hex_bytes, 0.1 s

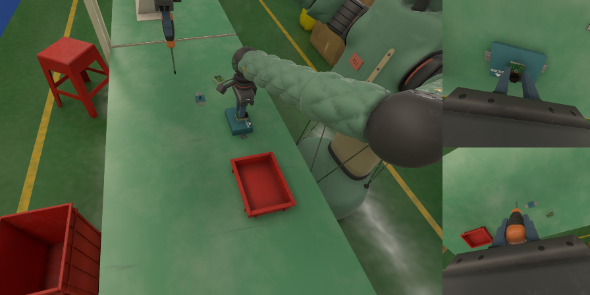R -147 370 724, -2 100 0, -13 -1 99, 29. L 87 653 678, 0 100 0, -24 0 97, 26. Camera 718, 2 79 61, 100 -2 0

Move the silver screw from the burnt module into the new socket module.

800800800800800800FFF801802826800800800C45
